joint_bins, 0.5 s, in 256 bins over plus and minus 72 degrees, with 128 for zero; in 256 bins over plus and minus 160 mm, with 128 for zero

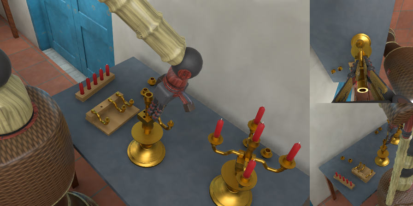R joints 39 0 58 78 17 60 -144, 435 -242 1002, -3 35 -94, -100 -7 0, 11. Torso joints 294. Base. Camera -22 -741 1700, 48 53 -70, 77 -64 4

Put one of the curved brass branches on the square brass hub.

128 129 128 128 128 128 128 0 128 128 128 128
